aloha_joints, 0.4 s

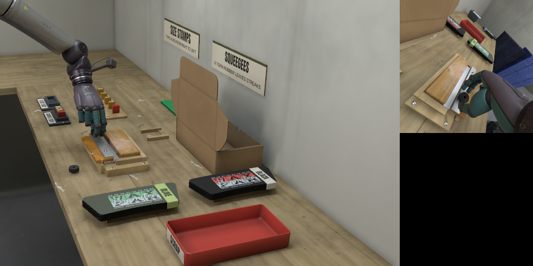R joints -1 39 22 92 -59 64 120, 586 39 70, 2 1 -100, 37 -93 -1, 30, tips 15 24 125, 24 69 125, 6 69 126, -10 40 66, -21 39 60. Torso joints 606. Base. Camera 685 -1385 631, 14 92 -37, 99 -13 4
[-0.014, 0.687, 0.376, 1.598, -1.026, 1.109, 2.101, 0.31, 0.015, 0.024, 0.125, 0.024, 0.069, 0.125, 0.006, 0.069, 0.126, -0.010, 0.040, 0.066, -0.021, 0.039, 0.060, 0.606, 0.000, 0.000, 0.000]

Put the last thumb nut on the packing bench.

[-0.047, 0.740, 0.365, 1.506, -0.945, 1.254, 2.195, 0.31, 0.015, 0.025, 0.125, 0.024, 0.068, 0.125, 0.006, 0.069, 0.126, -0.010, 0.040, 0.066, -0.022, 0.039, 0.059, 0.606, 0.000, 0.000, 0.000]
